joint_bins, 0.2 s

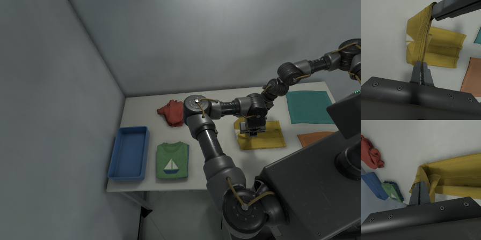R joints 85 36 -104 110 -45 -10 3, 508 -110 151, 16 47 -87, -38 -78 -49, 2. L joints 85 -2 -101 111 -76 -22 -4, 405 -47 149, 18 -18 -97, -44 -89 9, 4. Torso joints 796. Base. Camera 30 365 1074, 55 -11 -83, -39 -91 -14

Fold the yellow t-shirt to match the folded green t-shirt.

128 118 129 120 127 132 125 0 128 134 127 135 126 126 136 0 128 128 128 120
